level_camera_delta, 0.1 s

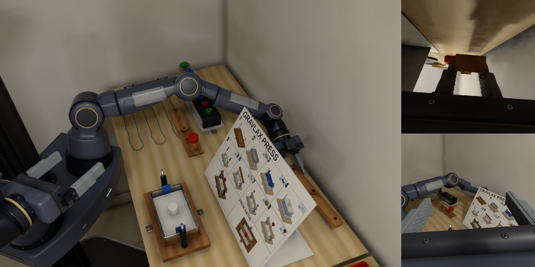R -263 496 478, 49 7 87, 86 -19 -47, 110. L 284 932 820, 33 50 -80, 92 1 39, 32. Base. Camera 993, -3 67 74, 100 5 0

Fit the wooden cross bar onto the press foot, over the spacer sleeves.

R500500500500500500500 L498490501501500497469 B500500500
